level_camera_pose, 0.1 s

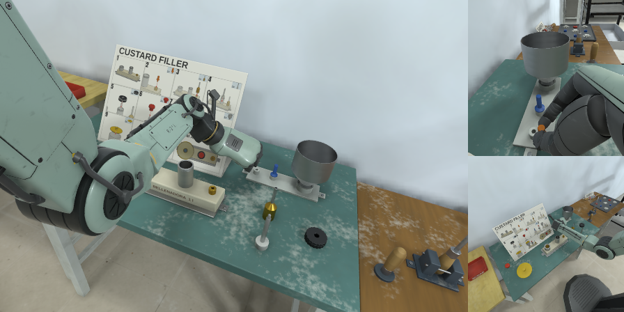R 99 467 645, 27 80 54, 89 0 -45, 0, tips 20 42 148, 22 68 150, 8 53 77, -13 50 69. Camera 545, 7 58 81, 99 -11 0
R525617411527580554589500455000t500500500i500500500m500500500r500500500

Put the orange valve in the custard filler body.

R518614403526580554590500456000t501508497i502491497m500501499r500501499
